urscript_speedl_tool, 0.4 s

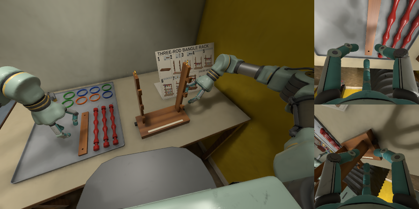R 181 452 446, -60 77 -24, 67 32 -67, 40, tips 0 -28 146, 24 14 146, -24 14 146. L -385 431 247, 1 100 0, 57 0 82, 45, tips 0 31 146, 27 -15 147, -26 -15 147. Base. Head -10 48. Camera 552, 0 75 67, 100 0 0

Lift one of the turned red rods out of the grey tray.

speedl(in_tool([0.007, 0.001, -0.001, 0.00, -0.01, 0.00]), a=5) # right
rq_move(184) # right
set_thumb([0.000, 0.000, 0.000]) # right
set_index([0.000, 0.000, 0.000]) # right
set_middle([0.000, 0.000, 0.000]) # right
speedl(in_tool([-0.002, 0.006, -0.001, 0.01, 0.00, 0.00]), a=5) # left
rq_move(174) # left
set_thumb([0.000, 0.000, 0.000]) # left
set_index([0.000, 0.000, 0.000]) # left
set_middle([0.000, 0.000, 0.000]) # left
set_base([-0.018, 0.032, -0.091])
set_head([0.00, 0.00])
